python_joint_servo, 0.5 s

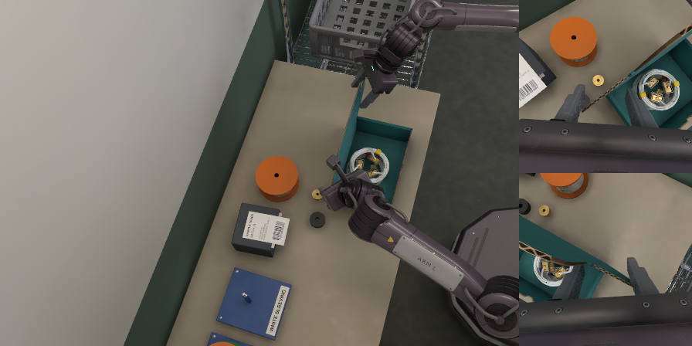R joints 46 7 -29 53 -55 -48 -142, 676 -36 194, 35 31 -88, 66 -75 0, 58. L joints 34 39 -31 77 -55 -27 -128, 637 230 191, 49 -31 -82, -53 -85 0, 55. Torso joints 897. Base. Camera 424 691 1441, 29 -30 -91, -88 -45 -14
right.servo_j([0.811, 0.118, -0.510, 0.929, -0.967, -0.842, -2.478])
right.gripper.move(0.058)
left.servo_j([0.585, 0.672, -0.544, 1.346, -0.965, -0.469, -2.227])
left.gripper.move(0.055)
torso.move(0.897)
base.move(0.000, 0.000, 0.000)

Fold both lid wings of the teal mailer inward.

right.servo_j([0.696, 0.109, -0.516, 1.110, -0.847, -0.997, -2.315])
right.gripper.move(0.009)
left.servo_j([0.478, 0.645, -0.517, 1.505, -0.857, -0.696, -2.021])
left.gripper.move(0.009)
